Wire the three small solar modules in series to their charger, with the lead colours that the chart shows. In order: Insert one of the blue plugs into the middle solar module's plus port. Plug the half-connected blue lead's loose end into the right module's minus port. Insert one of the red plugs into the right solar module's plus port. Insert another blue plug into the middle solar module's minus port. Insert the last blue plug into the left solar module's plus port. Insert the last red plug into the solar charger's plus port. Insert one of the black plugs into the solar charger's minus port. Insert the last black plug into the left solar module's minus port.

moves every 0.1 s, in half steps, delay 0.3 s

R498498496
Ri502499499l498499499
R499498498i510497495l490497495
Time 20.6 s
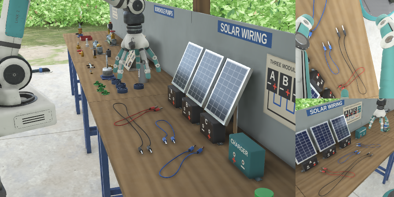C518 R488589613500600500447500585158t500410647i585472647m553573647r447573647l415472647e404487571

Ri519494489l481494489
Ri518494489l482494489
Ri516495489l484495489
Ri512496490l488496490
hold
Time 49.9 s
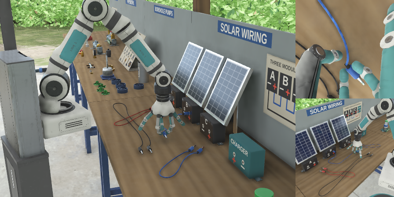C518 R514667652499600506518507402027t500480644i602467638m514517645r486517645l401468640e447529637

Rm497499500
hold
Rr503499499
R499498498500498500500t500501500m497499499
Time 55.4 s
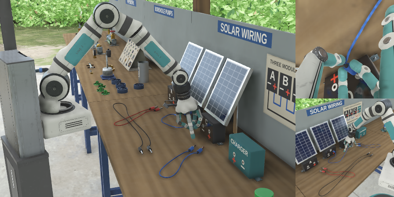C518 R547667657523597507594476525014t500488641i599468641m513510643r486511643l406469643e459537639

R512502500t500503499i498501501
Ri497501502
R504496500i497501502r508499498l500500501
R504492500i497501502m493499498
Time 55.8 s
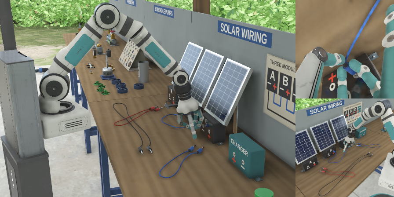C518 R549668657525597507593474525013t500488641i600467640m512509643r486509643l411471645e459538639

hold
Rt500504499
hold
Rt500504498m493498497
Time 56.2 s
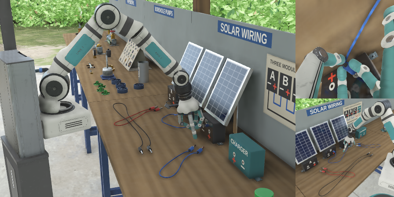C518 R549667657525597507593474525013t500488642i597469642m512508644r486509643l410471645e460538639

R502496499501500497500t500507496m491496495r510496496l499500499
R502496499501500490500t500514491i501500499m487490491r514490492
R499498498505500484500t500516489m486489489r515489490
R497498499506500481500i499500500l500499500
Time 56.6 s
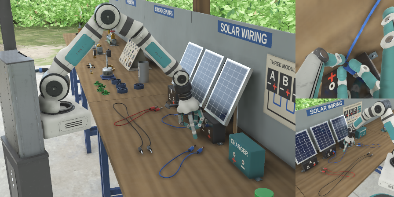C518 R549667657525597507593474525012t500488642i596469643m512508644r486509643l411471645e460538639

R499498498506500481500t500515490i497501501m486489490r515489489l501500500
R502498499503500485500i496501502m486491491
R509496500503500489500t500511492i496501502m488493493r509497496
R514496501t500508495m490496495r507500498l499500500
